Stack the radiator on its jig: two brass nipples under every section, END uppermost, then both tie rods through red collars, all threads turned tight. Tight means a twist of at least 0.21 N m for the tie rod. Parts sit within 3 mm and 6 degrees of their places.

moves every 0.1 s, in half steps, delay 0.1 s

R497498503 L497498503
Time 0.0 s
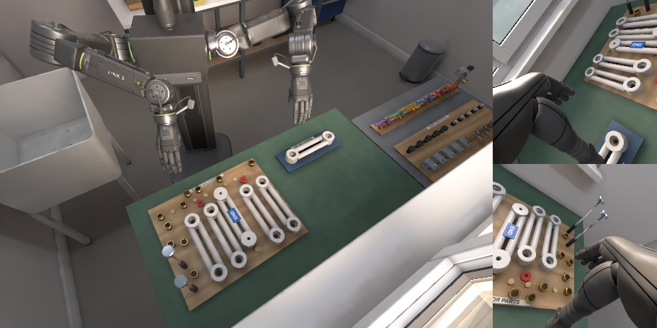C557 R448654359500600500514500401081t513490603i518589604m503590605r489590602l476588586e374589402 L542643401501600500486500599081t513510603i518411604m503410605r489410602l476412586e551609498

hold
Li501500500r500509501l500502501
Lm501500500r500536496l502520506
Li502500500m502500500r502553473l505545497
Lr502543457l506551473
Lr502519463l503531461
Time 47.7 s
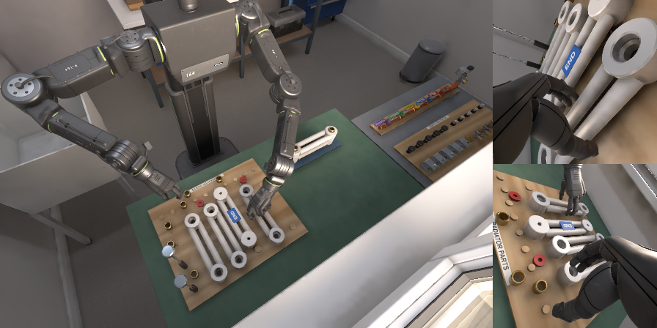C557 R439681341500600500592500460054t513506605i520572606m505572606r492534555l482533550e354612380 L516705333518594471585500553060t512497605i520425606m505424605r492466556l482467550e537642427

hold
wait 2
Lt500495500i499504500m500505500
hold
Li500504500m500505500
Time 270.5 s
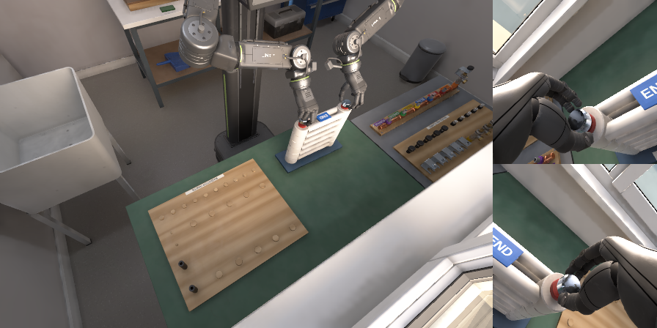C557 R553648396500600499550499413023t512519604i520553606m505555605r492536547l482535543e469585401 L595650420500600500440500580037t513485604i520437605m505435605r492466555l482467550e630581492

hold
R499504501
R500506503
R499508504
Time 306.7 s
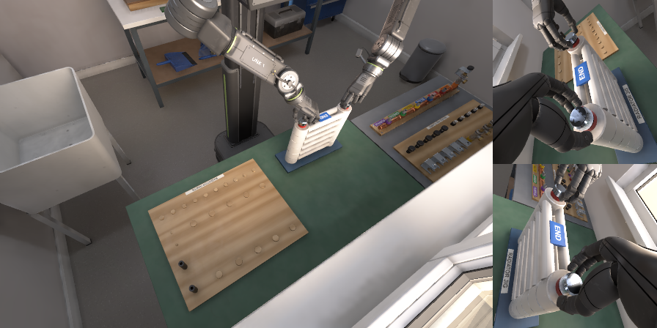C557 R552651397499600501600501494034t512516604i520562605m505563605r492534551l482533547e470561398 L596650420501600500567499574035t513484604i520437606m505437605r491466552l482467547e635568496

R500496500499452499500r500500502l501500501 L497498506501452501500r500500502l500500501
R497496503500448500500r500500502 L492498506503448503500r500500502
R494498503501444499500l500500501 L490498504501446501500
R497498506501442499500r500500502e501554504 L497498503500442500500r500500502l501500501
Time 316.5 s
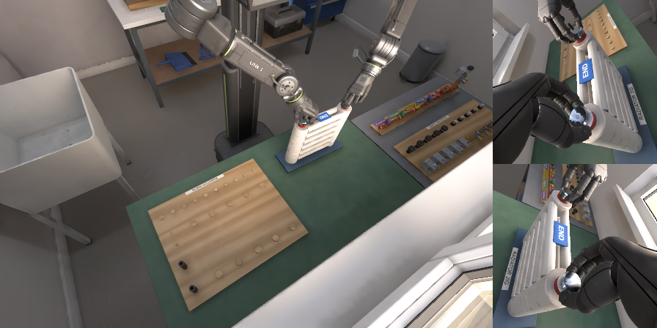C557 R552651397499600500600501496023t512521604i520557605m505557605r492534549l482534543e468563398 L596651420501600501565499576023t514478604i521442605m505443605r492466549l482466544e635570498

R500498503500570500500 L497496503500568500500e483540481
R499498501499592501500 L497496503500592500500t498482495r500499499
R499498501499616501500 L499496504500616500500e453534430
R499498501499634499500m500490496r499501499e544566509 L499496504499632501500
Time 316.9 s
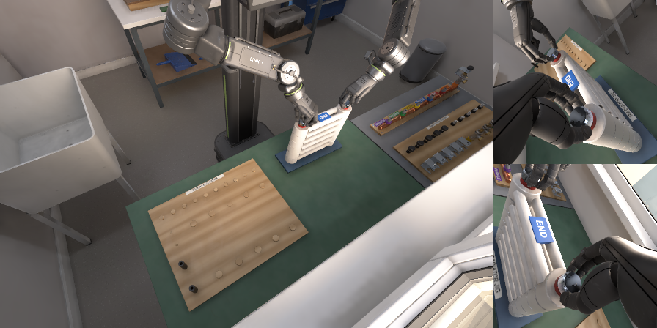C557 R552651397499600501588502453023t511521604i520557605m505557605r492534548l482535543e463573399 L596651420502600501592498540023t514478604i520442606m505443605r492465547l482465543e633577495

R499496501497626497500 L499496504500624503500e433510405
R500496503496588499500 L500496503500586503500
L500496503
R500496503499516501500
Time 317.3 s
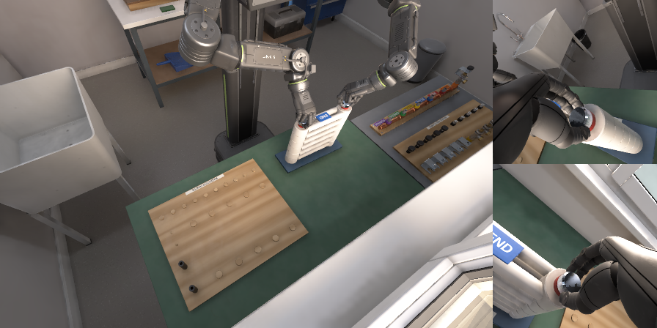C557 R552651396501600501543500410023t512521604i520557605m505556605r491535547l482535543e470583401 L596651420500600500597500478023t512477604i520442606m505442605r492464547l482465543e624580482

hold
hold
Rt504517495i499491498m500491497r500501500 Lt500484495i499510497m500510497r500499500
R500498503500492500500t502508498i500496499m500496499 L500498503500490500500t500493498i499505499m500504499e501492499
R500498503500452500500t499500500i500501500m500501500r500499500 L500498503500452500500t500501500i500499500m500500499r500501500e525488526
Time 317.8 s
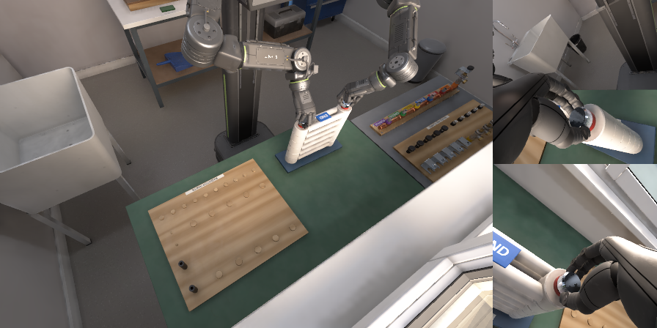C557 R552651396500600500540500408023t512521604i520557605m505556605r491535547l482535543e471584401 L596651420500600500597500475023t512477604i520442606m505442605r492464547l482465543e623580481

R500498503501408501500t500499500r500499500e453460494 L500498503501408499500t500501500m500499500r500501500
R499498504501376501500t500499500i500502500m500502500 L501498504500376500500t500501500i500498500m500499500
R499500504500370500500t500498500i500502500m500502500e467430491 L500498506499368501500t500502500i499498500m500498500
R497498503500390497500t500496500i500504500m500503500 L499496504497388503500t500504500i499497500m500496500
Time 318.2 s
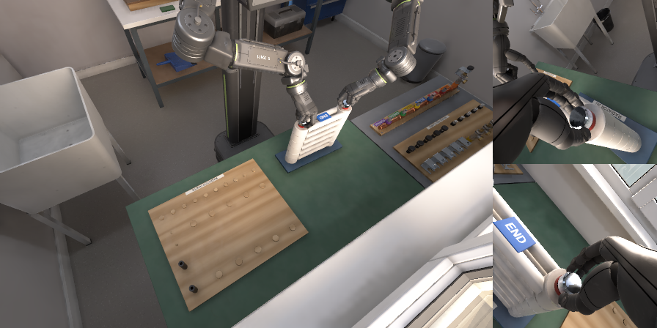C557 R552651397498600501574502433027t512519604i520558605m505558606r491535547l482535543e465578400 L596651420502600501599498516027t512479604i521440606m505440606r492465547l482465543e629577488

R500496500500416497500m500503500 L497496503499414504500t500505500i499497499m500496499r500500503l500500501
R499496499500436497500i500501500 L497496503499434504500t501503500i500499500m500498500r500501503l500502505
R499496499501444499500r500500502l500500502 L496498501499444501500r500501506e503446494
R497496497500448500500t501500500i500501500r500499503l500499502e547444495 L496498501499446501500i500501500m500501500l500500502e498460487
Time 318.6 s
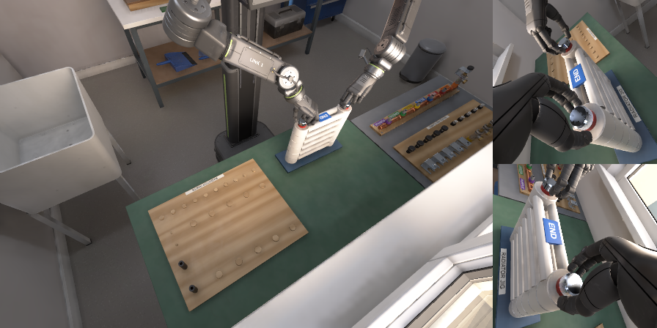C557 R552651397499600500599501483034t512515604i520562605m505562606r491535547l482535543e466567398 L596651420501600501574499567035t512483604i520436605m505436605r492465549l482466545e634570496

R499496496499452499500i500501500r500499506l500498505e528468497 L497498503500450500500r500500504l501500501e477414455
R500496500499456499500l500499503 L497496506501456501500l501500502
R500498503499458499500t500501500 L494496509501460501500l500500501e488458480
R497500506501458499500m501500499r500500502l501500501 L490498507501462501500l500500502e513526521
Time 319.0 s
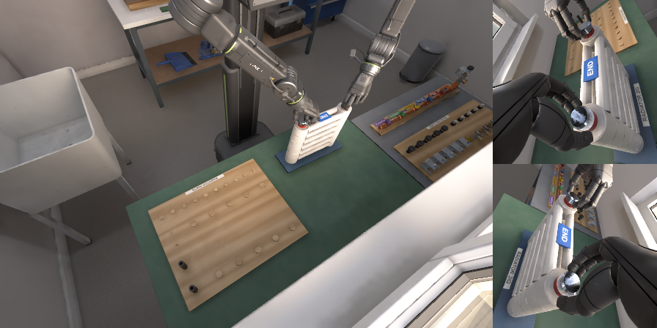C557 R552651396499600500599501512035t512515604i520563605m505563606r491534553l481533547e471561398 L596651420501600500551499586034t513484604i520437605m505437605r492466555l482467548e632558491

R499498504501460499500r500500502l501500501e487542504 L493500504499460501500e523558539
R500496506500460500500e496546504 L501498501499458501500e518560536
R501498504500458500500l500500501 L504500501500456500500
R499500501500434500500l500500501 L501500501501434499500
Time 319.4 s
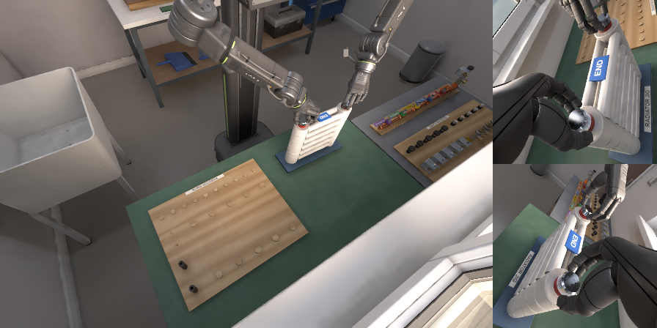C557 R552650396500600500594500535034t512516604i520563605m506562605r491534555l482533548e468569398 L595651421500600501530499595034t513484604i520437605m505437605r492466555l482467550e635564495

R497500500500402500500l500500501e557544505 L499500501501402499500e496574510
R497500503500376500500l500500501 L499498501499376499500
R500498503501366499500 L500498500497366497500e468562458
R501496504501396499500 L501498501497398497500
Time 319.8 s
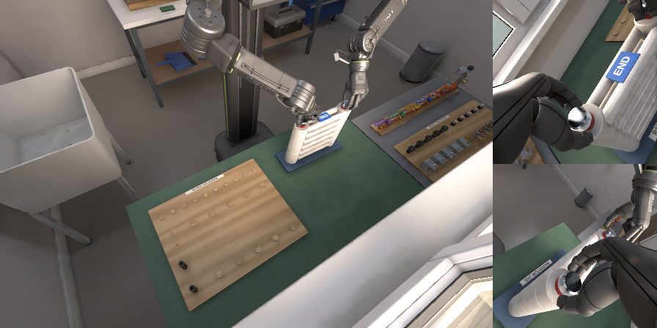C557 R551651396499600499566501576034t512516604i520563605m506563605r491534555l482533549e475576399 L596651421499600502481498598034t513484604i520437605m505437605r492466555l482467550e634575498

L499498501499442499500
L497498503
R497498503499494501500
hold
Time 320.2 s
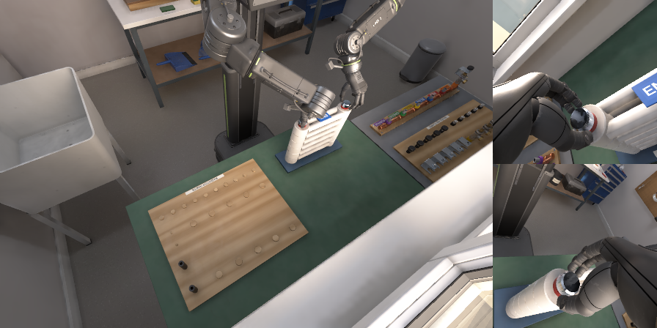C557 R552651396500600500526500597034t512516604i520563605m506563605r491534555l482533550e486579400 L596651420499600500440500580034t513484604i520437605m505437605r492466555l482467550e631580493

hold
hold
R499500501500502500500t500504500i500496500m500496500 Lt500496500i500505500m500504500
Ri500495500 L499500501500502497500t500495500m500505500
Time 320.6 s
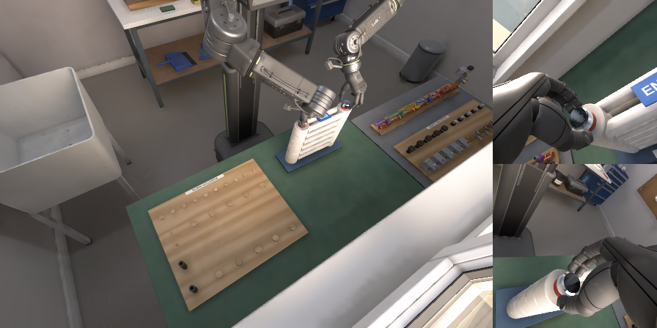C557 R552651397500600500525500597034t512516604i520563605m506563605r491534555l482533550e486579400 L596651420499600500439500580034t513484604i520437605m505437605r492466555l482467550e631580492

R497498503500504500500t500504500i500495500m500496500 Li500505500m500505500
Rt500504500i500495500m500496500 L499498501500504497500t500496500i500503500m500505500
R499498501500504500500t500499500i500497500m500496500 L499498501500504500500t500501500i500501500m500505500
R499498501500510500500t500501500i500499500m500501500 L500498503500512500500t500496499i500503499m500502499
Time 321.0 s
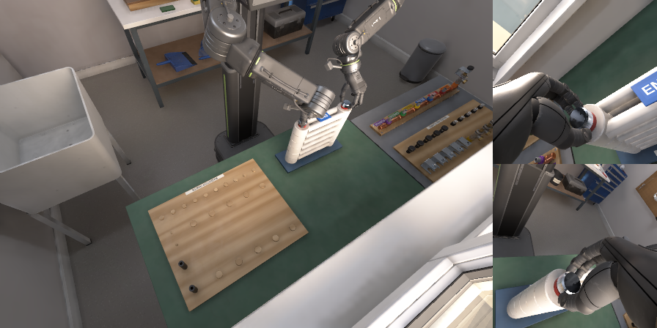C557 R552651396500600500527500596026t512519604i520558606m506558605r491534555l482533550e486579400 L596651420501600500440500580026t513480605i520441606m505442605r492466555l482467550e630580492

R499500501500548500500t501508498i499496499m500498499r500500499e463492495 L499500504500548500500t501488497i499506498m500504498r500500499l500500498
R499500501499590501500t502516496i499492498m499494498r500500497l501500498 L497500503500590500500t501481495i499510498m500507497r500500497
R497498503499622501500t502517496i499491498m499493498e406474490 L497498503499620501500t501480494i499510497m500508496l501500498e529446539
R497498503499628499500t502517495i499490497m500493497 L497496503499628501500i499511497m500509497r500500498l501500498
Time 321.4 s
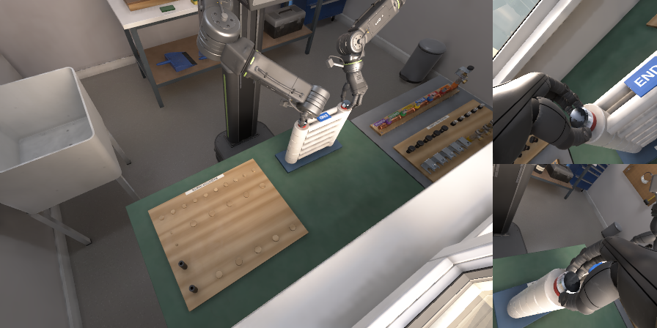C557 R552651396499600500548501588024t512521604i520557606m505557605r491534554l482533549e480577399 L596651420501600501461500592023t513479604i520442605m505443605r492466554l482467549e633578495

R497498503500602497500t503518495i498490497m500493497r500500498l501500498e443464495 L500496503497602503500r500500498
R497496503501570496500r500500498 L499494501497568503500t502483495r500500498l500500498
R497496503500544497500r500500498l500500498 L499496501499542501500r500500498l500500498
R499498504500532497500 L497496503499532501500
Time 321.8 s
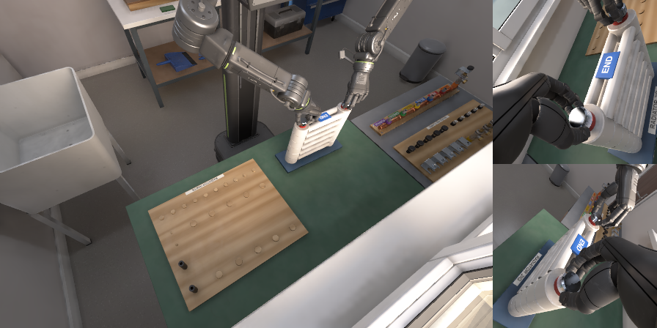C557 R552651396499600500590501543023t512521604i520557605m505556604r492534551l483533546e468571398 L596651420501600500522500598023t512478604i521442605m505443605r492466551l483467547e635568498

R499498504500530500500m500493498r500500498l500500498 L497496503499530501500r500500498l500500498
R500498503500528500500 L497496503500530500500
R500498503500528500500 L497496506500530500500e468438447
R499498504500528500500r500501499l500501499 L497496503499528499500t503482494r499499499l500499499
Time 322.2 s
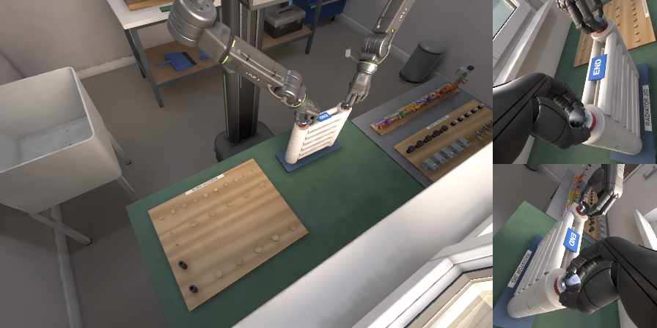C557 R552651396499600500597501525023t512521604i520557605m505556605r492533549l482533544e468567398 L596651420500600500540500592023t512478604i521443605m505443605r492466549l482467544e633560493

R499498504500530500500e535446498 L497496500499526499500e486480480
R497498503500532500500e542440499 L499496501499528499500e520558534
R499498507500534500500 L499496501499534499500
R499498507500536500500r500501499l500501499 L501496504500536500500i498508498m500507497r500499499l500499499e529602559
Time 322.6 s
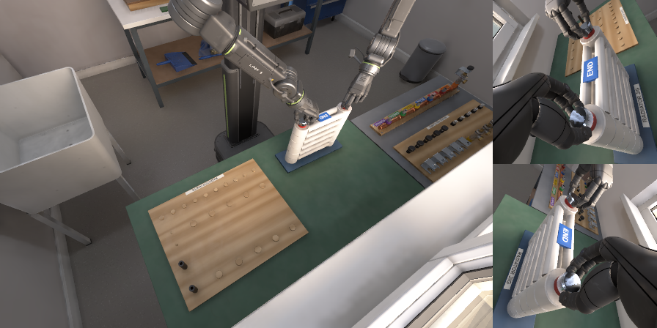C557 R552651396499600500600500508023t512521604i520557605m505556605r492534548l482534544e472559398 L595651420500600500555500584023t513480604i520444605m505445605r491465548l482466543e631557489

R500498506500538500500 L501496504500538500500
R497498503501540499500 L499496504500538500500
R499498501499542499500 L499496504500540500500t499481494i499511497
R499498501499542499500r499501499 L499496504497540500500
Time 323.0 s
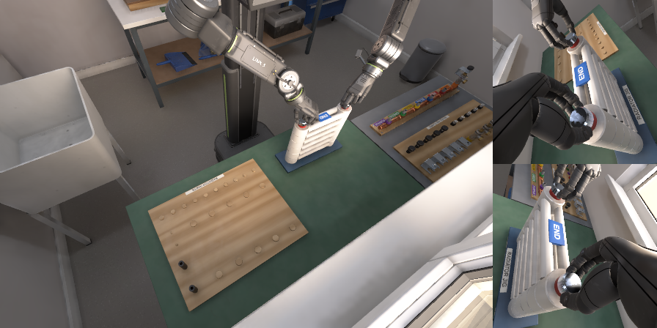C557 R552651397499600501599501487023t511521604i520556605m505557605r492535548l482535543e468563398 L596651420500600500572499570023t515479604i520443605m505444605r491464547l482465543e635571497

R499498504500558500500 L500496503499558499500
R499498504500590500500e497564509 L500496503499588499500
R499498501500618500500 L500496503500616500500
R499498501499634499500 L500496503500632500500e435522406
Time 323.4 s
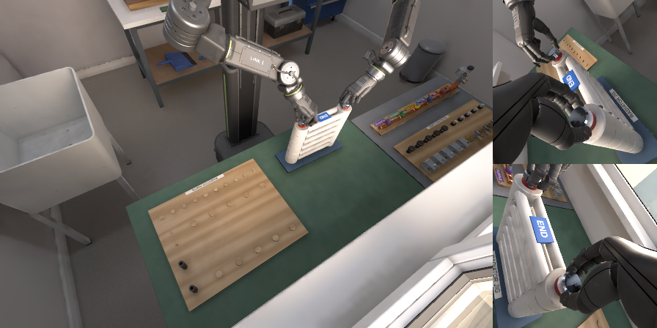C557 R552651397499600501590501456023t511521604i520556605m505557605r491536547l482535543e464573399 L596651420501600500591499543022t514478604i521442605m505443605r491464547l482465543e632577494

R500496503499616499500 L500496503500614503500
R500496503497574500500 L500496503500572500500
L501496504500532500500t500483495m500510496e477496469
Rt505519494
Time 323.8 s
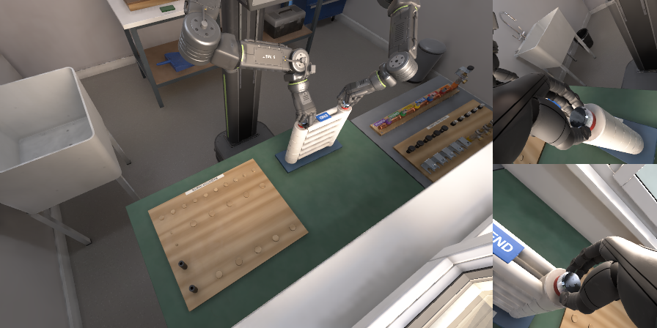C557 R552651396501600501544501410023t511521604i520556605m505557605r491536547l482535543e471582400 L596651420499600500598501479022t513478604i521442605m505443605r491464547l482465543e623580482

L501496504
hold
Rt503514496i499493498m500495498 Lt500486496i498508498m500507497
R500498503t501505499i500497499m500498499 Lt500495499i499503499m500503499
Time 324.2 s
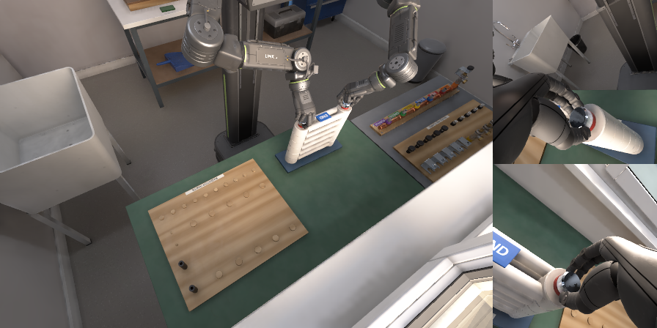C557 R552651396500600500540500408023t512521604i520557605m505557605r491536547l482535543e472583401 L595651420499600500597501475023t513478604i521443605m505443605r491464547l482465543e622580480

R500498503500498500500t499500500i500501500m500501500 L501496504499498499500t500501500i500499500m500499500
R500498503500496500500t500499500i500501500m500501500 L500496503499496499500t500501500m500499500
R500498503500488500500t500499500i500502500m500502500 L500498503500488500500t500502500i500499500m500499500
R500498503500452500500t500498500i500502500m500503500e473478496 L500498503500452500500t500503500i500498500m500498500
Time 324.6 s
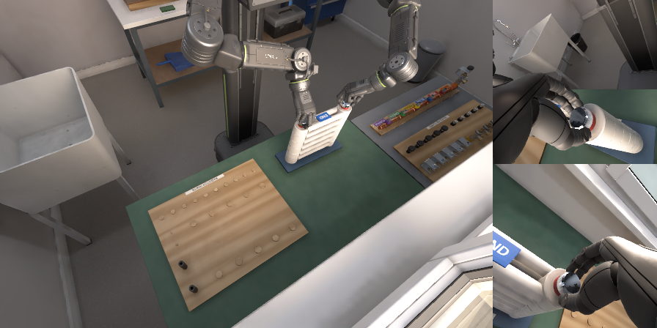C557 R552651396500600500541500409027t512519604i520558605m505558605r491536547l482535543e472583401 L596651420500600499597500476026t512480604i521440606m505441606r491464547l482465543e623579481

R500500503500410500500t500496500i500504500m500504500 L500500503500410500500t500504500i500496500m500496500
R497500503500378500500e452442492 L499498504500378500500e559478582
R496498504500370500500m500501500r500500501l500500501 L499498504499368501500
R497496503500392497500t501500500r500499503l500499503 L497496506499392504500i499500500r500500503l500501503
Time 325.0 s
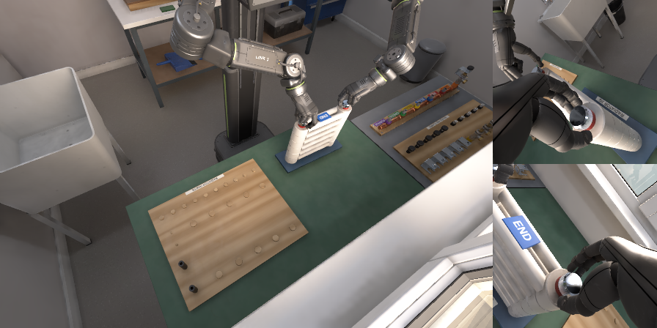C557 R552651397498600501580502441034t512515604i520562605m505562605r491536547l482535543e466578400 L596651420502600500596498526034t512483604i521437606m505437606r491464547l482465543e629578489

R499494501501422496500m500501500 L497496503499420504500m500501499r500501503
R500496500500444497500r500499505l501498504 L497496503497444503500r500502506l501502505e510466510
R500498500501454499500l500499502 L499498501499454501500i500501500r500500503l500500503
R497498500500456500500r500500503 L497498503500456500500m501500500r500500503l500500502
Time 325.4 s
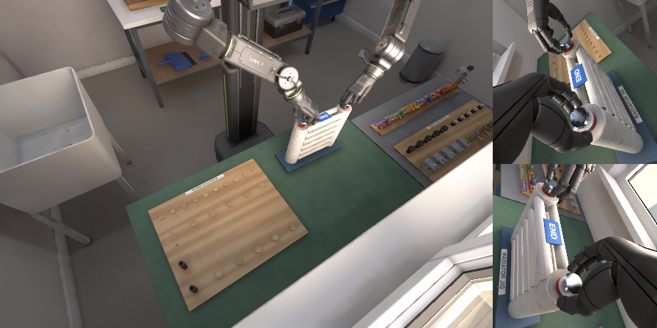C557 R552651397499600500599501484034t512516604i520562605m505563605r491534551l482533547e465567398 L596651420501600500573500568034t512484604i520437606m505438605r492466552l482467547e634572496

R497498500500458500500l500500501e552442498 L497498503500456500500l500500501e497466486
R500496497497458500500r500500502 L497498503500456500500r500500502l500500501
R500498500499456499500l501500501 L496498507501456501500e484446468
R499498504500452500500l501500501 L493498504500454503500r500500501l501500501e498480493
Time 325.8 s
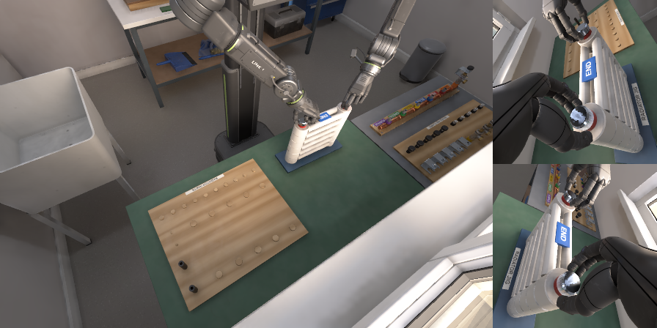C557 R552651396499600499600501509034t512516604i520562605m505563605r491534554l481533548e473558398 L596651420501600500553499585033t512484604i520437606m506438605r492465554l481467548e634564495

R496498504501450499500l501500501e480552503 L493498504501454501500e507526518
R496498504501450499500r500499501l500500501e493554504 L494500503500450500500r500501501e516560538
R500498506501448499500l500500501 L500498503500448500500l500501501
R501500504500424500500 L503500503499424499500
